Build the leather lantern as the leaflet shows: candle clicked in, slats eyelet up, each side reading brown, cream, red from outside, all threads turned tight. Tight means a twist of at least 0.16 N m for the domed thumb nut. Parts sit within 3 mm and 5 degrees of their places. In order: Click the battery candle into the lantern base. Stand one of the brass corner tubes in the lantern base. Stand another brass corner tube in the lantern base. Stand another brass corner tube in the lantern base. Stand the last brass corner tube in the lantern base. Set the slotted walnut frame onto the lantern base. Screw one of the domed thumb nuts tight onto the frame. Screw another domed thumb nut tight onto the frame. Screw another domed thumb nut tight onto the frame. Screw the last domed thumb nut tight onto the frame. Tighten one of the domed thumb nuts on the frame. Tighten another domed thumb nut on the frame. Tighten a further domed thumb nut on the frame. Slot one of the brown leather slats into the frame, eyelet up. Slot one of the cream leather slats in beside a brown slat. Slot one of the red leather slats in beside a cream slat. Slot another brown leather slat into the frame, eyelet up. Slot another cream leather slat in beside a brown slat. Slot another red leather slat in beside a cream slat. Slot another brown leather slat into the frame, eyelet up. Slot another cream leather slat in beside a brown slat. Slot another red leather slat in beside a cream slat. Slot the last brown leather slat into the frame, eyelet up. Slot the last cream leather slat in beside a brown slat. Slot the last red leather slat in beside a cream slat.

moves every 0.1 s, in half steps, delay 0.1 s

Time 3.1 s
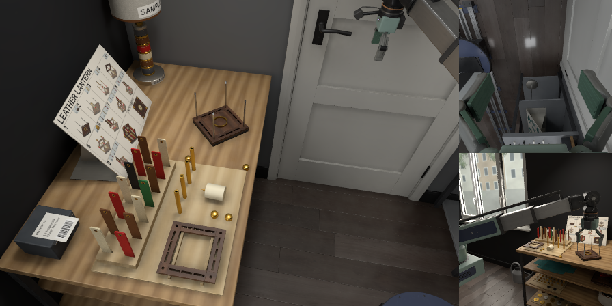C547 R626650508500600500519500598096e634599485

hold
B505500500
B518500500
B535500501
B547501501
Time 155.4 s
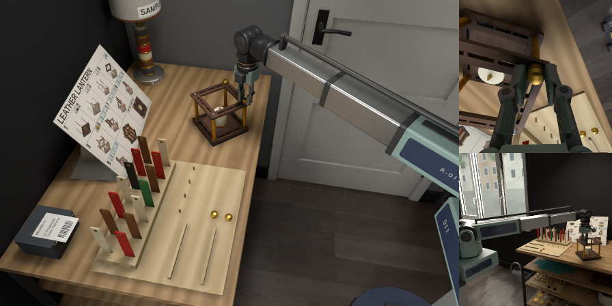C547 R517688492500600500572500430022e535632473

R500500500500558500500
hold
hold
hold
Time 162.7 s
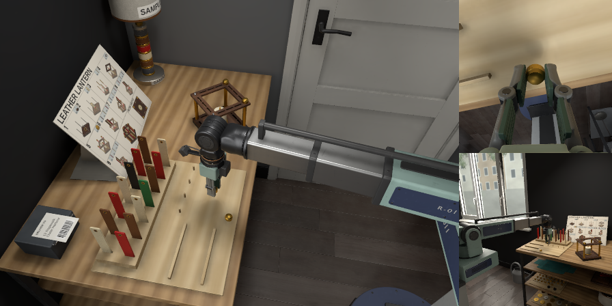C547 R491704407500600500538500593022e515646397

R497480547502448499500
R498480549502448499500
R499482546502448499500
R499482546500448500500
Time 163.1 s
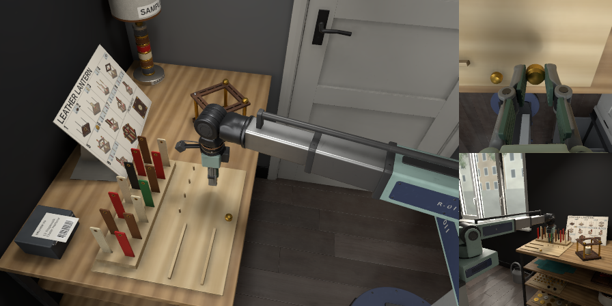C547 R491701414500600500510500600022e514644403

R499482546500448500500
R497482547500448500500
R497482547500446500500
R498480549500446500500
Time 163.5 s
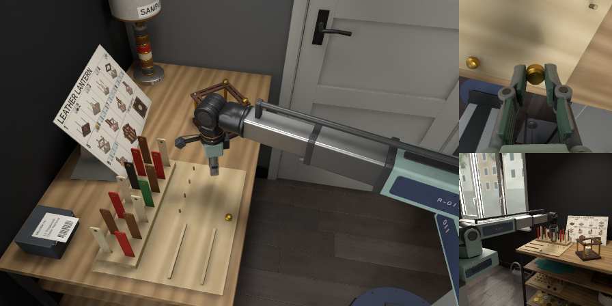C547 R491698423500600500477500597022e513641411

R500480548500448500500
R499480546500448500500
R499482546500448500500
R497482547500448500500
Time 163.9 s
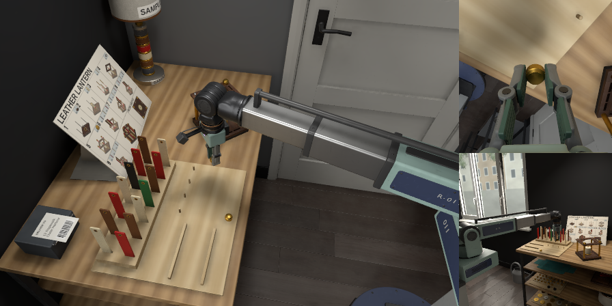C547 R491695429500600500453500588022e513639417

R497482547500448500500
R498482544500448500500
R499482546500448500500
R499482546500448500500
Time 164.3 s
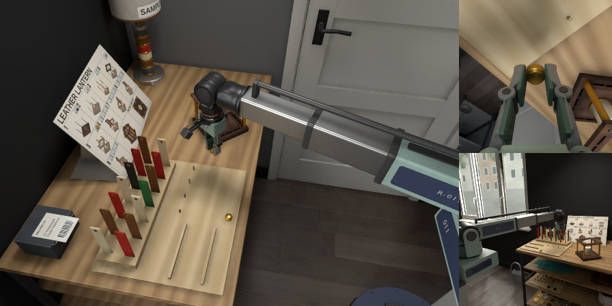C547 R490692437500600500429500571022e512636423

R497480547500446500500
R497480547500446500500
R498480549500448500500
R500482548500448500500
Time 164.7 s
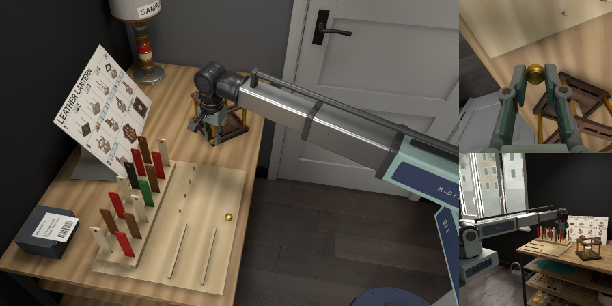C547 R490689444500600500412500547022e511633430

R499482546500448500500
R499482546500448500500
R499482546500448500500
R497482547500448500500
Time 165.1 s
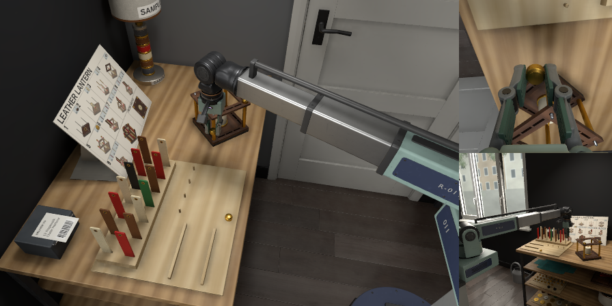C547 R490686452500600500402500520022e511631437

R497480547500448500500
R497480547501448502500
R500480548501448502500
R499482546500446500500
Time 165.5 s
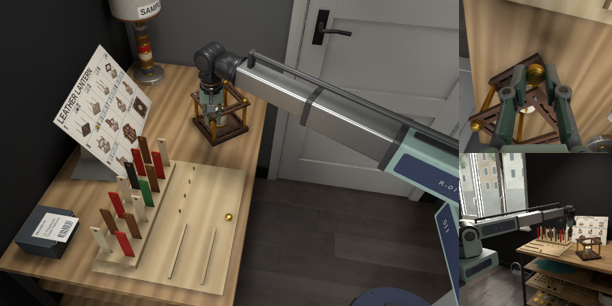C547 R490683461500600500401500487022e510627446

R499482546500446500500
R497482547500448500500
R499484546500448500500
R499488546500448500500
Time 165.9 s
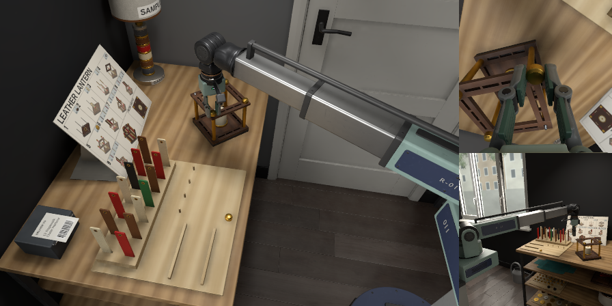C547 R490680468500600500409500459022e509625453

R499498543500450500500
R497518533500464500500
R499536520500478500500
R499536510
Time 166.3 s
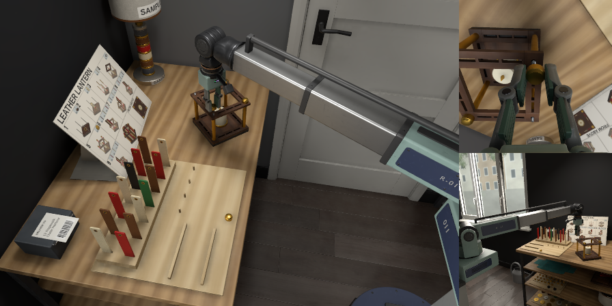C547 R489681473500600500420500440022e509625458

hold
hold
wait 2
R500502500
R500504500
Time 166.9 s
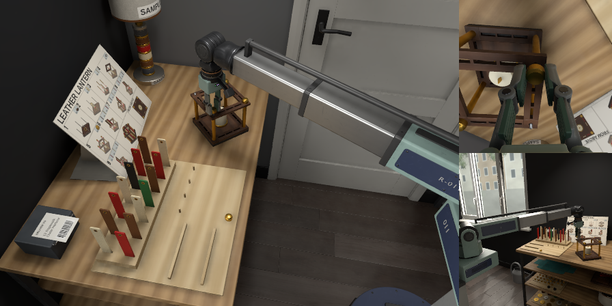C547 R489684474500600500421500438022e509629459

R500510500
R500514500
R500516500
R500514500500506500500
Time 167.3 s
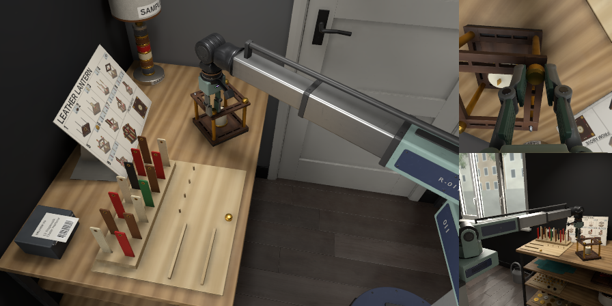C547 R489686474500600500421500438022e509630459

R500508500500544500500
R500504500500590500500
R500502500500628500500
R500502500500644500500
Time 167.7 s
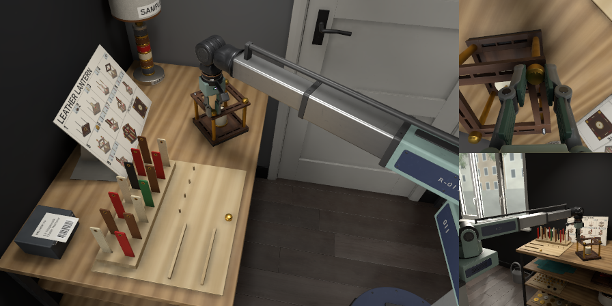C547 R489687474500600500408500462022e509631459

R500502500502650499500
R500502500502650499500
R500502500502650499500
R500502500500650500500
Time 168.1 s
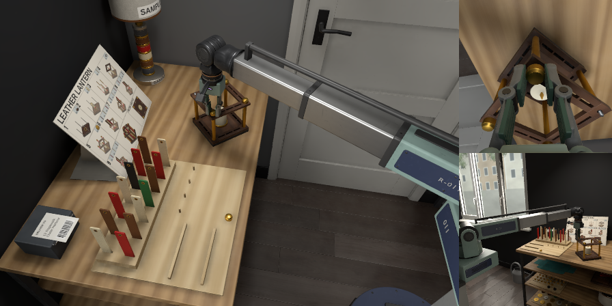C547 R489687474500600500409500542022e509631459

R500502500500652500500
R500502500500652500500
R498502501500652500500
R498502501500650500500
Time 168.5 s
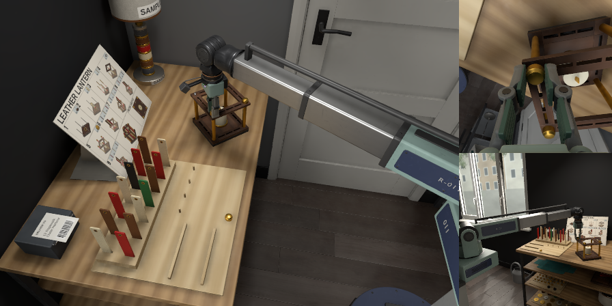C547 R490687474500600500480500598022e509631459

R498502501500650500500
R498502501500650500500
R498502501500652500500
R498502501500652500500
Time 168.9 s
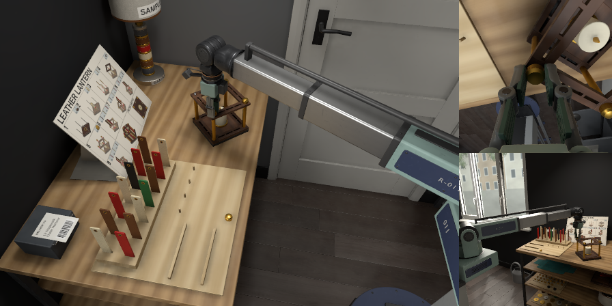C547 R489687474500600500550500587022e509631459

R498502501500652500500
R498502501500652500500
R498502501500650500500
R498502501500650500500
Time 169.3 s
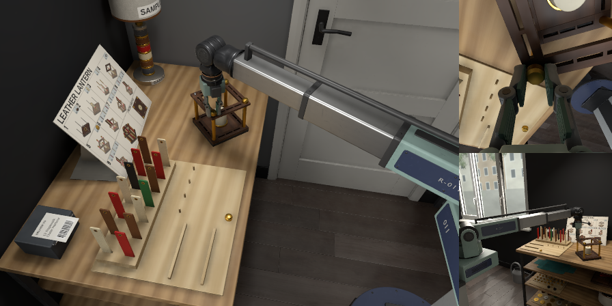C547 R489687474500600500599500511022e509631458

R498502501500650500500
R498502501500652500500
R500502500500652500500
R500502500500652500500
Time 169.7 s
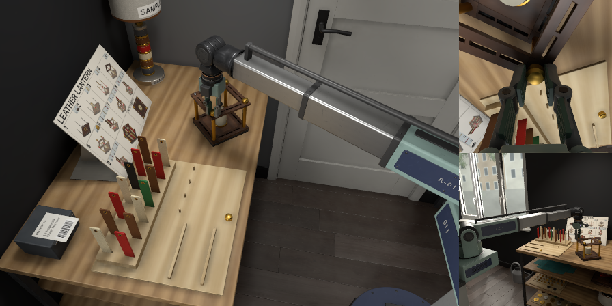C547 R489687474500600500581500442022e509631458

R500502500500650500500
R500502500500650500500
R500502500500650500500
R500502500500644500500
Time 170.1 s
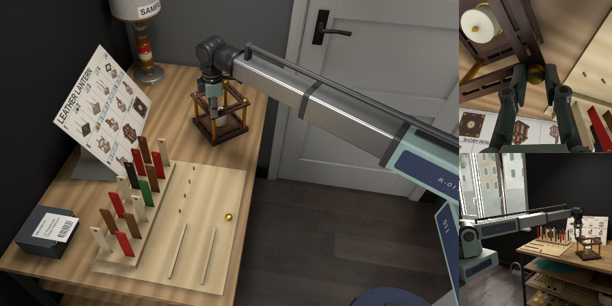C547 R489687474500600500512500401022e509631458

R500502500500606500500
hold
R500502500500524500500
hold
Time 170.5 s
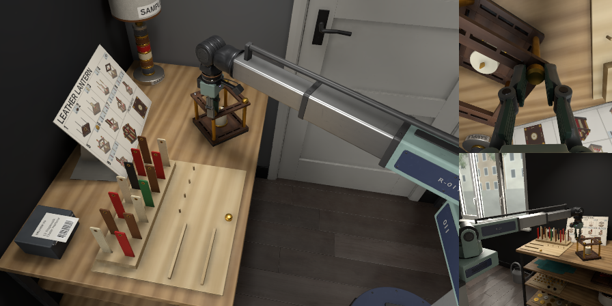C547 R489687474500600500458500409022e509631458

hold
hold
R500502500500500500510
R500502500500500500509
hold
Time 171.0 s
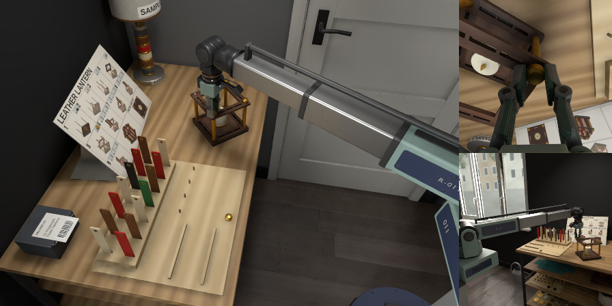C547 R489687474500600500456500410023e509632458

hold
hold
hold
hold
R500500500500452500500
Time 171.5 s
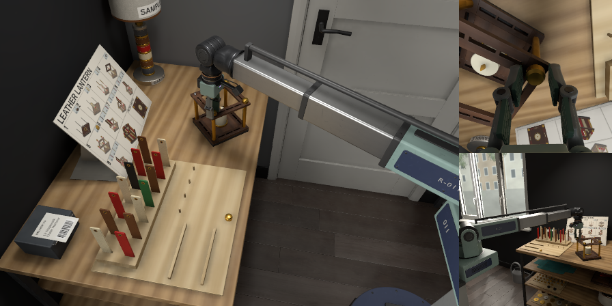C547 R489688474500600500456500410031e509632458

R502500499500406500500
R502500499500368500500
R500500500500356500500
R500500500500352500500
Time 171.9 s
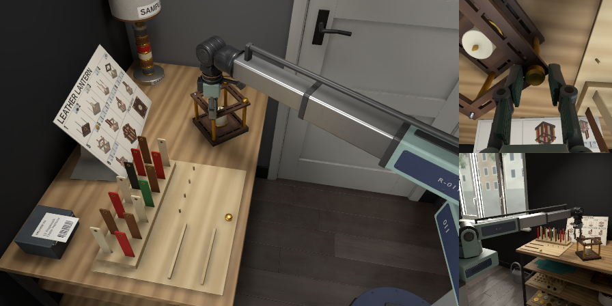C547 R490688474500600500513500401031e509632458

R500500500500350500500
R500500500500348500500
R500500500500348500500
R500500500500348500500
